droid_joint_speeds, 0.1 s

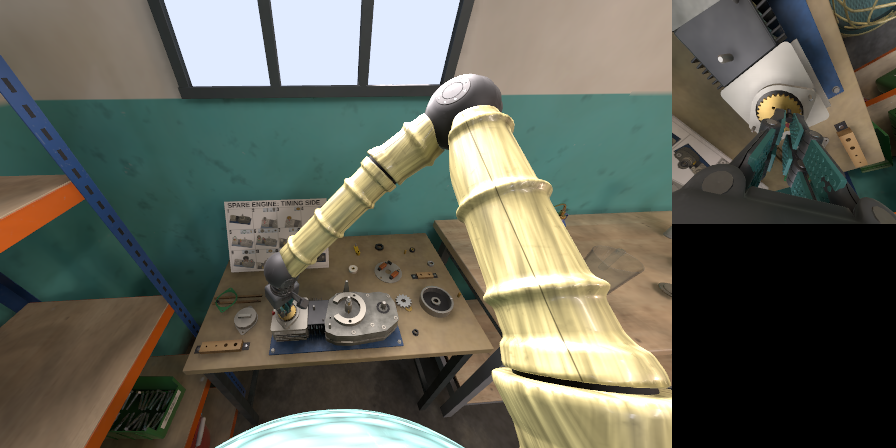R joints 119 6 49 122 -100 -40 76, 549 134 933, 18 17 -97, -64 77 1, 9. Torso joints 714. Camera 136 -7 1576, 79 -6 -61, -7 -100 0

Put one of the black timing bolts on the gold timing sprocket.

[-0.03, -0.01, -0.02, 0.00, -0.06, 0.01, 0.05, 0.94, 0.000]
